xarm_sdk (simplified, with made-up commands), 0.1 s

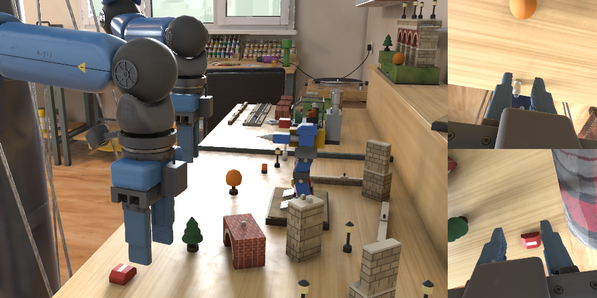R 303 -268 857, -1 0 -100, -17 -99 1, 46. L 264 39 884, -1 0 -100, 0 -100 0, 27. Base. Camera 500 -748 1138, -20 94 -29, 98 20 0
right.set_servo_cartesian([303.3, -267.7, 857.3, 179.7, 0.8, -9.9])
right.set_gripper_position(417)
left.set_servo_cartesian([264.5, 39.3, 883.7, -180.0, 0.6, 0.0])
left.set_gripper_position(241)
base.move(0.0, 0.0, 0.0)

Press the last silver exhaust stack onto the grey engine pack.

right.set_servo_cartesian([296.4, -267.7, 859.9, 179.8, 0.3, -9.8])
left.set_servo_cartesian([257.6, 39.3, 885.8, -179.9, 0.1, 0.0])
base.move(-33.9, 1.4, -0.1)
